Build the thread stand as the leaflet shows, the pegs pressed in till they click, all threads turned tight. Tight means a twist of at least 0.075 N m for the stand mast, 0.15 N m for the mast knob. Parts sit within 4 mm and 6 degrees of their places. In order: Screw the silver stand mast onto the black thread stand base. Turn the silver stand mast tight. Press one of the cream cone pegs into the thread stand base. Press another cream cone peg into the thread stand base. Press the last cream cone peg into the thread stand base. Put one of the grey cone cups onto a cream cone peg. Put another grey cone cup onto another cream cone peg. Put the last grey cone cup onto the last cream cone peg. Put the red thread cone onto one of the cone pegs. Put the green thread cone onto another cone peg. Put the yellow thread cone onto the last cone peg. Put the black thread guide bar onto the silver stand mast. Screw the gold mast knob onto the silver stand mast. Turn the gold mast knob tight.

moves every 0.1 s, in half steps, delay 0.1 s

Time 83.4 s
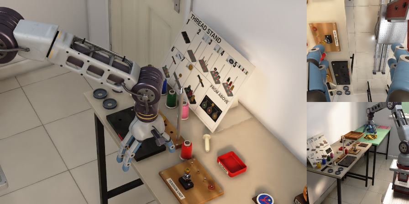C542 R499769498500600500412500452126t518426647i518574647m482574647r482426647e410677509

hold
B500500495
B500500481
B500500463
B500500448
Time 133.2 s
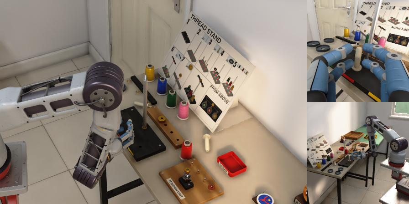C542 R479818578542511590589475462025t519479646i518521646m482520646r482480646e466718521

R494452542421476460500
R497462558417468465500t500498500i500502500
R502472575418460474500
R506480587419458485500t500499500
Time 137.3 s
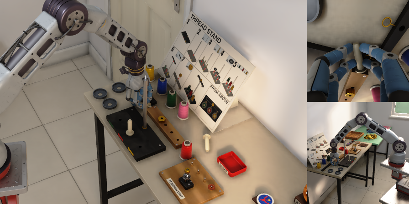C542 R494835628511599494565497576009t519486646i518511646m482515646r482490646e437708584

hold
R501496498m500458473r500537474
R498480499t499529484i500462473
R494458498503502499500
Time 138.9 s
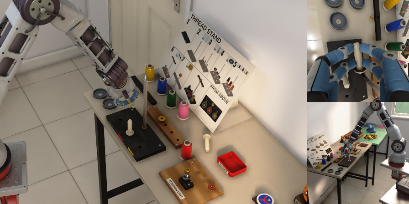C542 R480809603515585551588465532008t518486646i518510646m482515646r482491645e424676548

R499486441547530504500
R510492421563538507500
R523500404576544512500
R535514400585542519500
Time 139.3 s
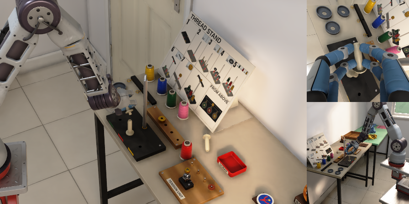C542 R480806592526565572593463500008t518486646i518510646m482515646r482491645e430677538

R541528406589536524500
R543542418584526527500
R540550433574516525500
R526554454553506518500
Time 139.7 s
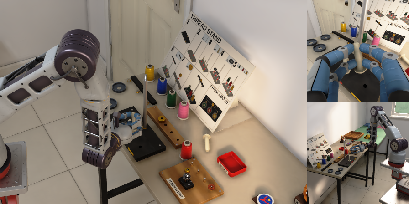C542 R489809572542519589591492459008t518486646i518511646m482515646r482491645e457703517

R513554475530502510500
R505540491513502505500
R503524499
R502510501
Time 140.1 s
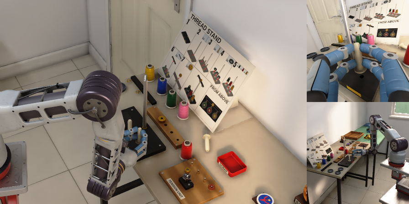C542 R493820566544499590589512456008t518486646i518511646m482515646r482491645e469726508

R499504502
hold
hold
R501506503
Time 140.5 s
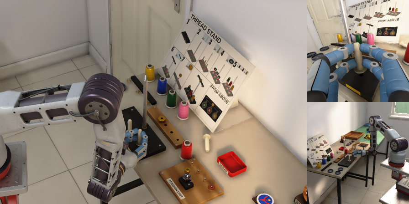C542 R493821566544499590589512456008t518486646i518511646m482515646r482491645e469726509

R501514504499500497500
R501516504
R499514502t500529483m500458472r500536475
R500510500
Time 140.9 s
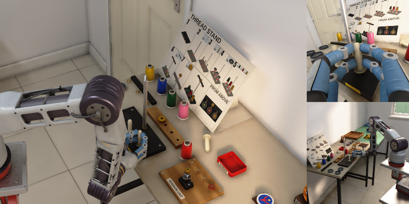C542 R493823566544499590589511456008t518486646i518511646m482515646r482491645e470729509

R500508500
R500506500
hold
hold
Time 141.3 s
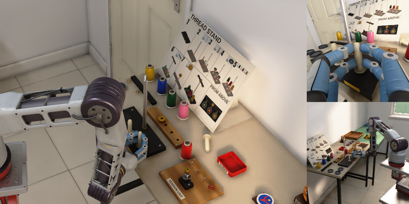C542 R493824566544499590589511456008t519487646i518511646m482515646r482491645e470730509

R500514500t500532480i500458468m500454467r500540470
R500524500t500534478i500456464m500452463r500542466
R499524502r500543466
R497524501t499535477r500544464
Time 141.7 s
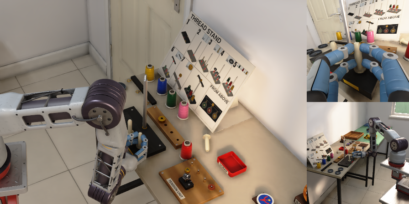C542 R493826566544499590589511456008t519487646i518511645m482514646r482491645e471733509

hold
hold
R497510501
R497504501
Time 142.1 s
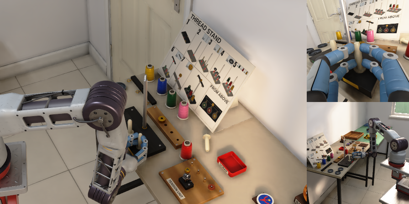C542 R493826566544498590589510456007t519487645i518511645m482514646r482491645e471733509

R497502501
R499498502
hold
hold
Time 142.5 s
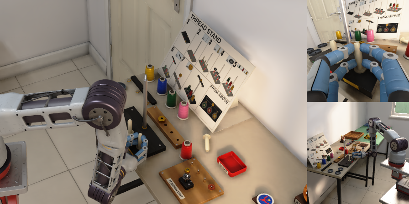C542 R493826566544499590589511456007t519487645i518511645m482515646r482491645e471732509

R498500499t500519491i500474486m500471486r500525486
Rt501500500i500499500m500499500r500501500
R499502502t500499500i500501500m500501500r500499500
R498500499t500501500i500499500m500499500r500501500
R492492487t499501499i500498499m500498499r500501499
R486480472498500499500t500500499i500499499m500499499
R490470463485500488500t500496500i500503499m500502499r500496500
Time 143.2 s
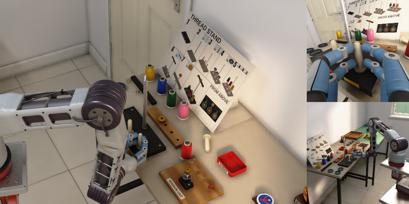C542 R492825564544499590589511456010t519486646i518512646m482516646r482490645e470730506

R501466460469498474500t500491501i500510500m500508500r500488501
R519460470450492455500t500490501i500512501m500509501r500486501
R534460482434488441500t500494501
R545462492425480434500
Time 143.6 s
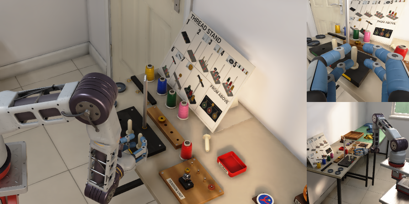C542 R493819558543511589590484458025t519478646i518520646m482522646r482481646e463717502

R549464500423474435500t500499500m500501500
R553468506425468436500
R556474509426460438500i500501500
R557478511427454441500
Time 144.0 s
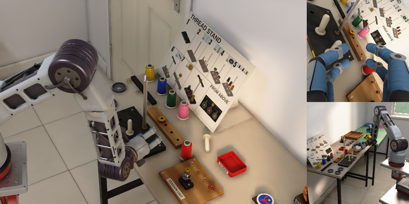C542 R504812557538543582567426507033t519475646i518524646m482525647r482476646e449694512

R559482514431448442500
R562488517434442447500
R566492518434436452500
R567494519437432455500
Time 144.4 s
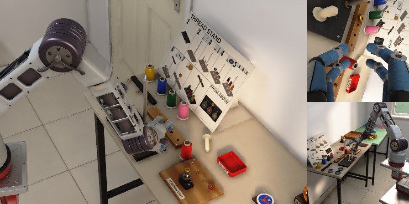C542 R517809560530567568518426565034t519475646i518525646m482525647r482475646e445689521

R569500522440426458500
R569504522445422464500
R569506522447418469500
R571508522450414474500
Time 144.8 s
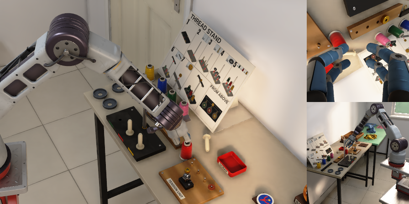C542 R532810564519585549455463582034t519475646i518525646m482525647r482475646e450694529

R570510524450410479500
R569512522455410484500
R565512520461414491500
R554510515470428496500
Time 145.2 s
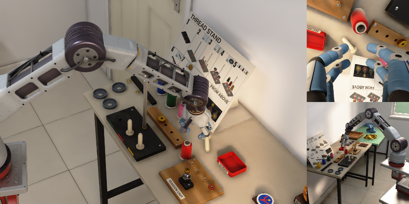C542 R547812568507596526409495541034t519475646i518525646m482525647r482475646e461711539

R542506512480446497500
R527504507488466498500
R514504507492480499500
hold
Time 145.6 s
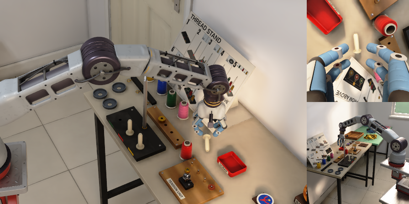C542 R554814570501599513400500506034t519475646i518525646m482525647r482475646e466722543

R502500501
R501498498500500500500
hold
hold
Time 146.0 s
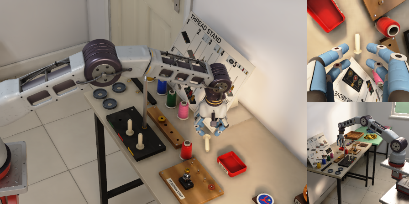C542 R555814570500599512400500503034t519475646i518525646m482525647r482475646e467723544

R501520503
R502538507
R501552509
R501554509
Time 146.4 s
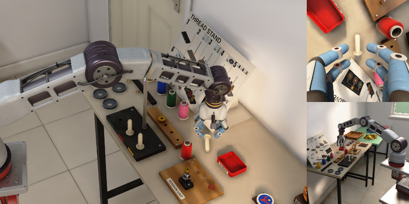C542 R555819571500599512400500503034t519475646i518525646m482525647r482475646e468727544

R501554509
R500552506
R500548506
R500544506t500501500i500499500m500498500r500501500
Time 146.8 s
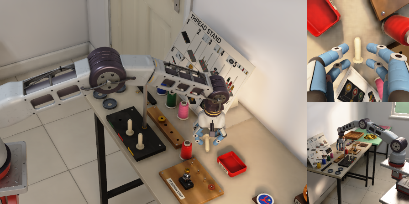C542 R555831573500599512400500503034t519475646i518525646m482525647r482475646e470733546

R501530504t500505500i500495500m500495500r500504500
R501516503t500508500i500492500m500491500r500508500
Rt500510500i500489500m500489500r500510500
R500502500t500510500i500489500m500493500r500511500
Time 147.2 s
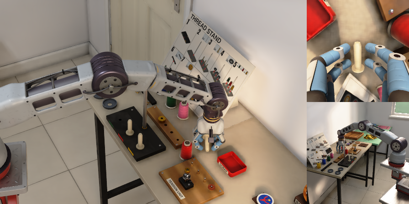C542 R555836573500599512400500503022t519481646i518520646m482519647r482480646e471736546

Rt500507498i500489497m500489496r500510497
Rt500517492i500475488m500474487r500524488
Rt500526484i500462475m500461475r500536477
Rt500528483i500461473m500460473r500538475
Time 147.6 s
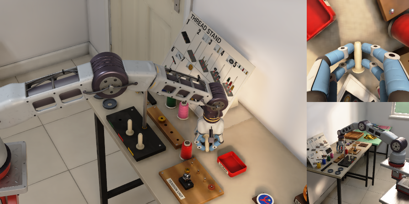C542 R555836573500599512400500503010t519487646i518513646m482513646r482487645e471736546

Rm500461474
Ri500462474
R500496500
R499480497
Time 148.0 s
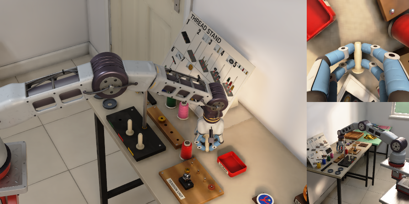C542 R555836573500599512400500503009t519488645i518513645m482512645r482487645e471736546

R496460494501500498500
R482438496494498492500
R463426496487498483500
R441424499481496475500
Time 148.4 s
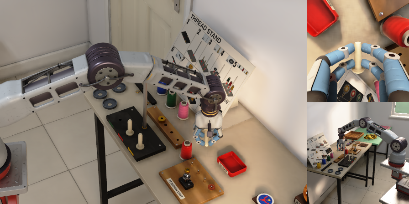C542 R552824572507599508400507502009t519488645i518513645m482512645r482487645e465720547

R427434498477494469500
R418444499476490464500
R413454495477488462500
R419466495479486468500
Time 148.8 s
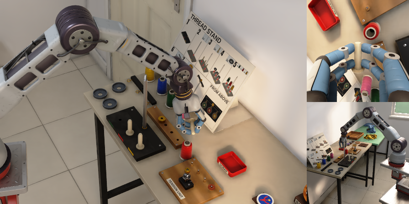C542 R535811571533594493406532493009t519488645i518513645m482512645r482487645e445693550

R431478497484486473500
R442486495487488476500
R448490497488488479500
R452492498488488479500
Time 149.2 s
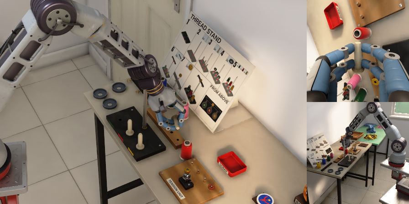C542 R524807570549586489414546481009t519488645i518513645m482512645r482487645e435685551

R451492500488488479500
R449492501488486479500
R448494503487484476500
R440496509483478471500
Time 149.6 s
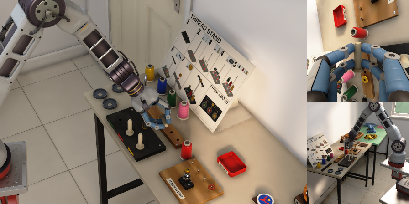C542 R512805570565575487426558466009t519488645i518513645m482512645r482487645e426679553

R421500519473470461500
R403504536461462453500
R399512558446456449500
R404520575432456447500
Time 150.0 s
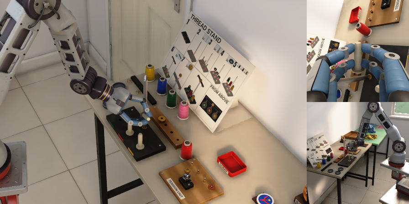C542 R493805578588547492460562433009t519488645i518513645m482512645r482487645e422683569

R413530586420462449500
R424538590417472452500
R440548583421482458500
R453552568433490466500
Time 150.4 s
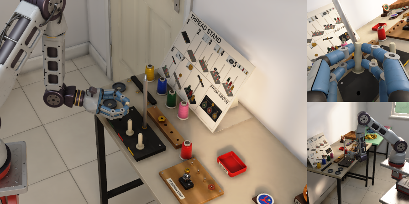C542 R477811596599511497495520402009t519488645i518513645m482512645r482487645e417710602

R472552545455496478500
R486546523477498488500
R495532507491498495500
R499518502
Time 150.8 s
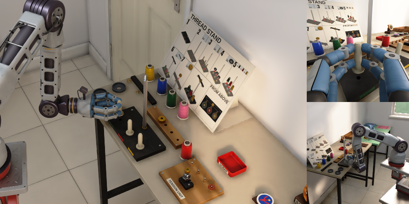C542 R473820603600499498498499400009t519488645i518513645m482512645r482487645e415725612

hold
hold
hold
R503506499
R503514497
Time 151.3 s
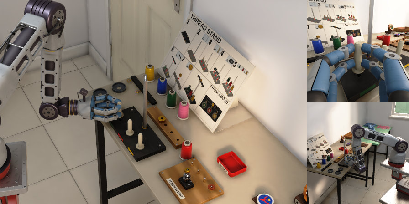C542 R473821603600499499499498400009t519488645i518513645m482512645r482487645e416728613

R503516499
R500512500
R500510500
R500508500
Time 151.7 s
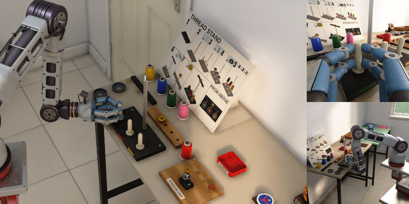C542 R474824602600499499499499400009t519488645i518513645m482512645r482487645e416731614

R500506500
hold
hold
R500514500t499531480i500456467m500456467r500543468
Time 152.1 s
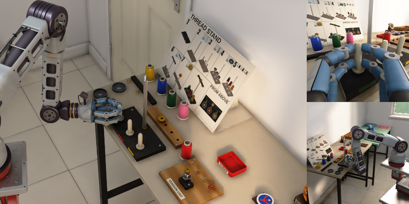C542 R474825602600499499499499400009t519488645i518513645m482512645r482487645e417732614

R500524500t499532479i500455465m500455465r500544466
R500524500499500502500
R500524500t499532478m500454464
hold
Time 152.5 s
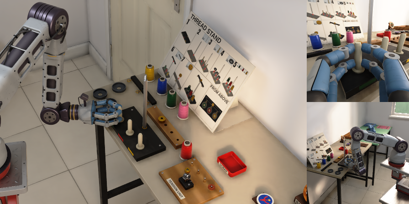C542 R474827603600498499499499400008t519488645i518513645m482512645r482488645e417734615

hold
R500510500
R500504500
R498500499
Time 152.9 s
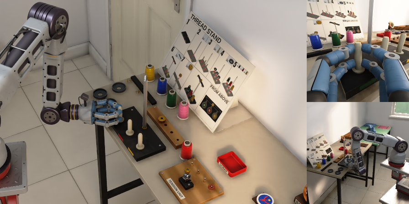C542 R474827603600499499499498400008t519489645i518513645m482512645r482488645e417733614

R498498499
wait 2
R500500500t500518491i500473486m500473486r500526487
Rt501500500i500499500m500499500r500501500
Rt500499500i500500501m500500501r500500501
R498500499t500501500i500499500m500499500r500501500
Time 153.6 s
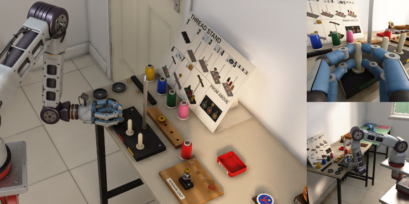C542 R474827603600500499499498400011t519487645i518514646m482514646r482486646e417733614

R485492501t499501499i500499499m500499499r500501499
R468482502502500501500t500501499i500499499m500499499r500501499
R456476506507500509500t500497499i500503499m500503499r500497499
R456476512516502520500t500491501i500509501m500509501r500491501
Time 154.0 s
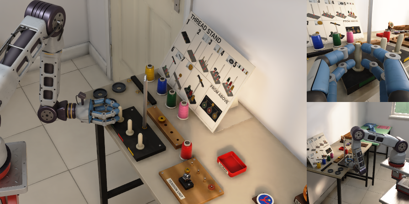C542 R469824603600501499499500400011t518487645i518514646m482514646r482487645e410728616

R467482522529504540500t500487502i500512501m500513501r500487501
R481488531542508557500t500486501i500513500m500514500r500486501
R493492538549516568500t500486501i500513500m500514500r500486501
R500496542550524575500t500487500i500513500m500513500r500487500
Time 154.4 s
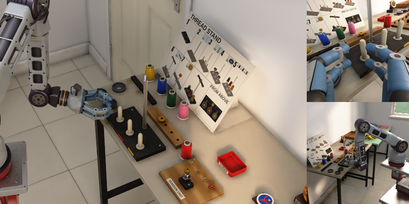C542 R463822608594533498491522403038t518472646i518527646m482527646r482473646e403703604

R504498544549532578500t500489500i500512500m500511500r500489500
R505500542543536576500t500494500
R505500535533532564500t500497500m500504500r500496500
R505502529525528551500
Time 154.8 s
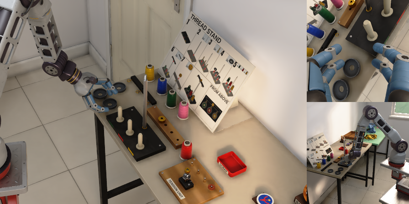C542 R462823616567574497456537419062t518460646i518539646m482539646r482462646e405688588

R504502525517524542500
R505502521514520534500
R505502516509520530500
R504504514507520530500
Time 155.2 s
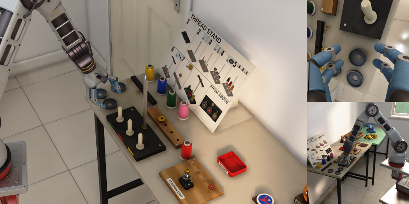C542 R463823621540592499431530434065t518460646i518540646m482540646r482460646e410685582

R503506516508522532500
R505506516507524534500
R504506518505524534500
R502504518504522531500
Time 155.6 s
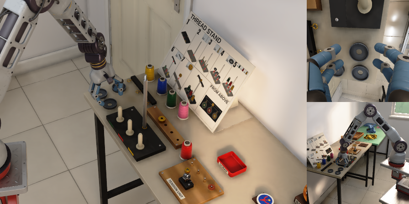C542 R463825625518598499416515449065t518460646i518540646m482540646r482460646e416687581

R500504513502516524500
R502502507501508515500
hold
R499500502
